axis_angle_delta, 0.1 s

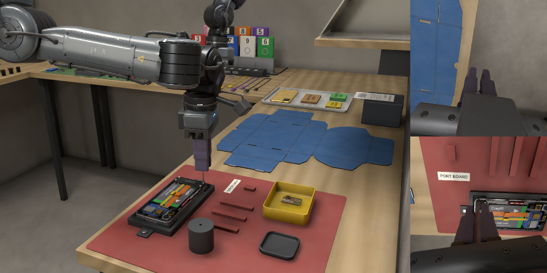R 413 -110 71, 0 0 -100, 23 -97 0, 12. L 269 248 126, 0 -17 -99, -100 -1 0, 10. Base. Camera 754 -761 426, -42 83 -37, 89 45 -2

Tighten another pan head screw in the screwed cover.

right position: 0.0 0.0 -0.1; rotation: 0.00 -0.01 -1.00 3.0; gripper: 0.0
left position: 0.0 0.0 0.0; gripper: 1.0
base: 0.0 0.0 0.0
